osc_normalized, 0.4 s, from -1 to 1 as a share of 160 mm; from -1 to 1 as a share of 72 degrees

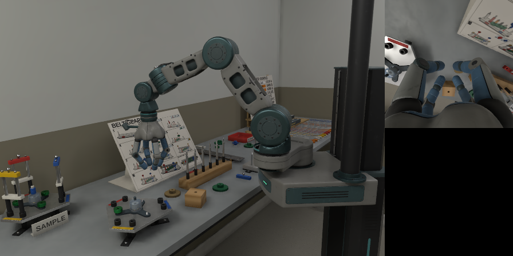R 560 -22 139, 1 0 -100, -89 -46 -1, 33, tips 0 -26 158, 26 0 158, 0 26 158, -26 0 158. Base. Camera 401 1010 492, 1 -98 -22, -100 0 -4

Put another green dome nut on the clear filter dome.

[-0.262, -0.534, -0.010, 0.000, 0.000, 0.000, 0.58, 0.000, 0.000, 0.000, 0.000, 0.000, 0.000, 0.000, 0.000, 0.000, 0.000, 0.000, 0.000, 0.000, 0.000, 0.000]
